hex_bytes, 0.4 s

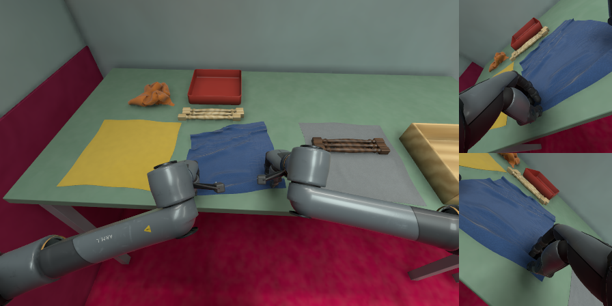R 123 520 359, -1 100 0, -12 -1 99, 10, tips 16 30 125, 24 55 125, 6 58 125, -14 58 121. L -101 522 327, 1 100 1, 12 1 -99, 8, tips 18 -37 121, 25 -59 123, 6 -63 123, -14 -60 121. Base. Head 0 49. Camera 537, 0 75 66, 100 0 0

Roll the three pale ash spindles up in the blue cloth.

80680F7F4800800800FFF7F984D7F07F77AA7F38007AD7FC8077B18028017E2805800800800F2F8007EA8037FE80C7FD8008127FD803825800800800800800800
